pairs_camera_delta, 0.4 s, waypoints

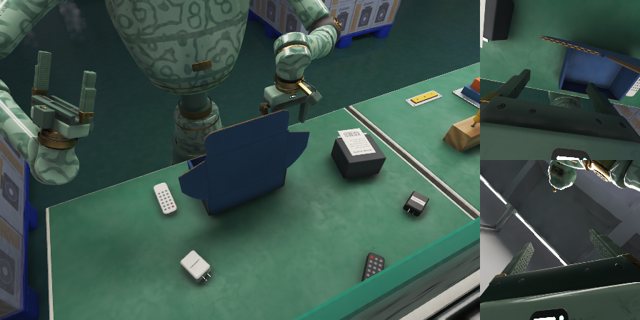R -326 -173 563, 31 -89 -33, -87 -40 29, 110. L 120 -100 831, 1 68 73, -90 32 -28, 110. Base. Camera 1536, -1 -68 -73

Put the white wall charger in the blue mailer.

R: position x=+12 y=-2 z=+122 rotation rx=-53.6 ry=-12.1 rz=+6.6 | L: position x=+1 y=+0 z=+0 | base forward=+0 left=+0 turn_left=+0.0
